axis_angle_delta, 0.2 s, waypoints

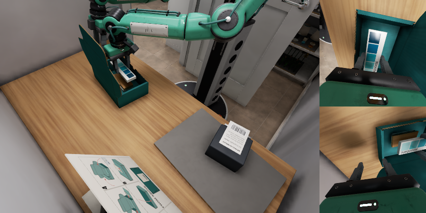R 615 -187 130, 20 14 -97, -7 99 13, 60. L 593 -17 106, -1 1 -100, 100 4 -1, 44. Base. Camera 849 574 642, -40 -48 -78, -81 58 6

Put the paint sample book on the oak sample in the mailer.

right position: 0.0 0.0 0.0
left position: 0.2 -0.8 -3.6; rotation: -0.68 -0.69 0.25 0.5; gripper: 3.5
base: 0.0 0.0 0.0
